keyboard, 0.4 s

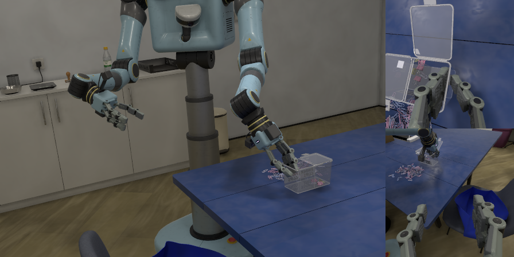R -215 332 1301, 77 44 -47, -53 1 -85, 70. L 232 476 1127, 47 81 -34, -81 25 -53, 2. Camera 548, -2 28 96, 100 9 0

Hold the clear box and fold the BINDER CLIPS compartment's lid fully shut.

L> d6 f14 s3 q3 x2
